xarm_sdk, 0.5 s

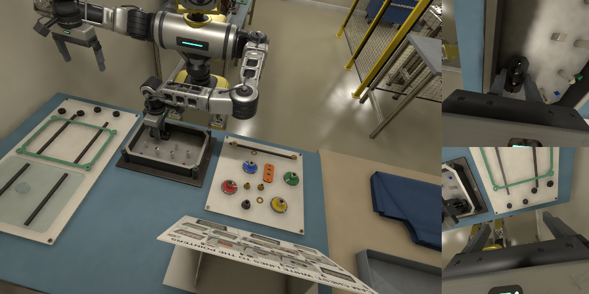R 282 -319 258, 0 -5 -100, -5 -100 5, 110. L 332 -71 36, 0 0 -100, 100 -4 0, 36. Base. Camera 873 196 692, -63 -3 -77, -17 98 11
right.set_servo_cartesian([281.6, -319.2, 257.6, 177.3, 0.0, -2.8])
right.set_gripper_position(850)
left.set_servo_cartesian([332.2, -71.4, 36.2, 179.9, 0.2, 87.5])
left.set_gripper_position(275)
base.move(0.0, 0.0, 0.0)

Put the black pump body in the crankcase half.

right.set_servo_cartesian([281.5, -319.1, 257.4, 177.3, 0.0, -2.8])
left.set_servo_cartesian([332.4, -70.5, 35.9, 179.9, 0.2, 87.5])
left.set_gripper_position(391)
